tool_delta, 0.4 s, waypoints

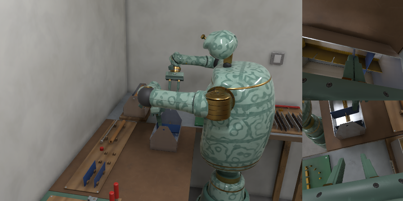R 145 595 1668, -9 88 -47, -98 1 20, 38. L 58 714 1450, 21 98 -4, 20 0 98, 0. Base. Camera 786, 0 37 93, 100 -1 0

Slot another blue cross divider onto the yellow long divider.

R500500500 L507500532500500500499 B500500500
